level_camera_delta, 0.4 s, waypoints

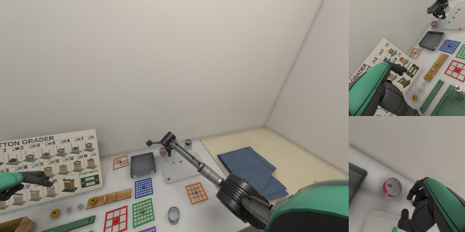R -17 567 541, 13 99 1, -3 -1 100, 11, tips 18 28 107, 18 66 108, 7 43 74, -10 40 66, -22 39 59. L -397 366 156, -1 100 1, -11 1 -99, 96, tips 15 12 123, 24 -105 124, 6 -106 125, -10 -40 66, -22 -39 60. Base. Camera 617, 1 48 87, 100 -2 0

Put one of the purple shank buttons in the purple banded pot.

R551512473500575499501t500499500m500500499r500499500l500500500 L500500500t500500500i499500500r500500500l501500500 B500500500
